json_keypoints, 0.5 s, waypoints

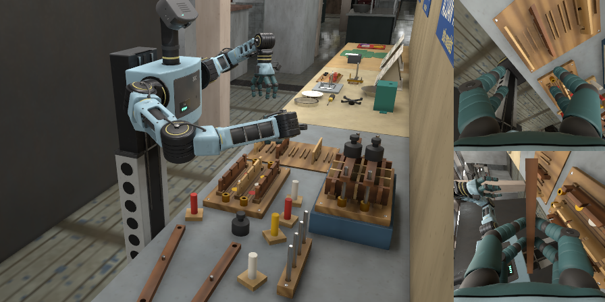R 446 -38 233, -45 80 -40, 19 -35 -92, 5, tips 19 -9 130, 19 13 130, -19 12 130, -19 -9 130. L 302 334 247, 7 -12 -99, 84 -53 12, 73, tips 19 44 131, 19 -44 131, -19 -45 131, -19 44 131. Base. Camera 797 -1253 693, -36 85 -39, 92 39 0
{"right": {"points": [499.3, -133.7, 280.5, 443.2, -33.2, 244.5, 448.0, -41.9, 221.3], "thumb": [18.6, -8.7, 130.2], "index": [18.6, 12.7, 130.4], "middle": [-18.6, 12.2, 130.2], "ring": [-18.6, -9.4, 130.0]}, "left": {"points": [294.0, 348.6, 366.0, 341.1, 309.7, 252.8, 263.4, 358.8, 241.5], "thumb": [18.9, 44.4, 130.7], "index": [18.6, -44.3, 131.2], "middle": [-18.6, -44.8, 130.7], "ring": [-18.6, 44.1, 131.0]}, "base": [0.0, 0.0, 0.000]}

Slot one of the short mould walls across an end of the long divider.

{"right": {"points": [499.5, -133.6, 280.4, 443.9, -33.9, 242.1, 447.7, -40.8, 223.7], "thumb": [18.6, 14.7, 116.5], "index": [18.6, -22.3, 107.4], "middle": [-18.6, -21.6, 108.3], "ring": [-18.6, 22.1, 108.1]}, "left": {"points": [274.3, 500.5, 337.0, 317.6, 484.6, 217.0, 230.5, 516.2, 217.1], "thumb": [18.9, 45.1, 130.5], "index": [18.6, -44.1, 131.2], "middle": [-18.6, -44.6, 130.7], "ring": [-18.6, 45.1, 130.9]}}
